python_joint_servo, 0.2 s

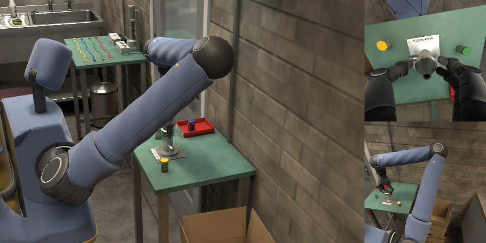R joints 133 18 -101 120 -69 36 124, 542 65 997, 1 2 -100, 31 95 2, 57, tips 0 -40 176, 15 39 178, -15 39 178. Torso joints 457. Camera -115 -1372 1789, 40 80 -43, 90 -45 1
arm.servo_j([2.322, 0.310, -1.759, 2.100, -1.210, 0.621, 2.162])
arm.gripper.move(0.057)
arm.move_thumb(0.000, -0.040, 0.176)
arm.move_index(0.015, 0.039, 0.178)
arm.move_middle(-0.015, 0.039, 0.178)
torso.move(0.457)

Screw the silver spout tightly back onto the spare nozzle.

arm.servo_j([2.349, 0.294, -1.791, 2.090, -1.190, 0.644, 1.747])
